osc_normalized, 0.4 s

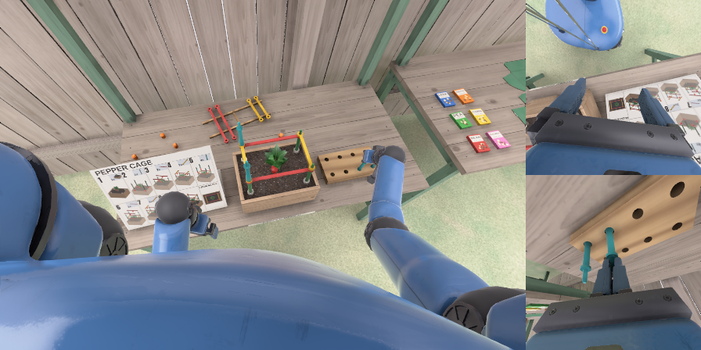R 663 -327 808, 49 1 -87, -1 100 0, 8. L 212 238 935, 0 0 -100, 0 100 0, 94. Base. Camera 91 12 1653, 43 9 -90, 19 -98 0

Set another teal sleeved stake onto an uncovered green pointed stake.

[-0.001, -0.001, 0.038, 0.000, 0.000, 0.000, 1.00, 0.000, 0.000, 0.000, 0.000, 0.000, 0.000, -1.00, 0.000, 0.000, 0.000]
